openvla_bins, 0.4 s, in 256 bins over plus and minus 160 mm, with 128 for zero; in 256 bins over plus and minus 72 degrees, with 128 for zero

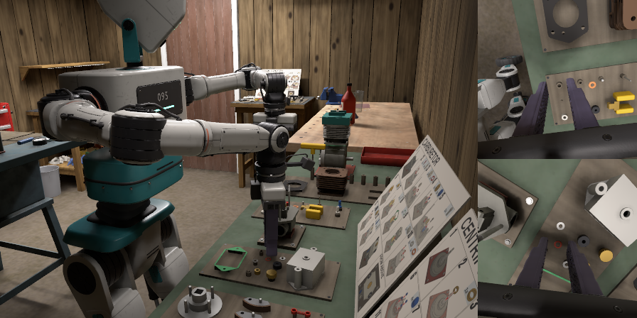R 74 202 897, 2 96 28, 4 28 -96, 31. L 116 20 1234, 3 96 27, 93 7 -36, 30. Base. Camera 480, -3 -96 -28

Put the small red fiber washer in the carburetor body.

128 129 128 127 128 128 35 128 139 132 128 128 128 61 128 128 128
